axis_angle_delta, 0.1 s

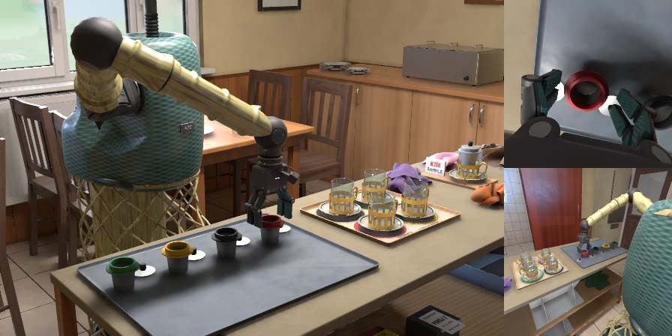R 655 -131 73, 0 0 -100, -17 -99 1, 92. Base. Camera 1636 -1311 669, -63 72 -29, 75 66 -1

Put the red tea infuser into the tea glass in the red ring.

position: 0.0 0.0 -1.3; rotation: 0.25 -0.96 -0.11 0.1
base: 0.0 0.0 0.0
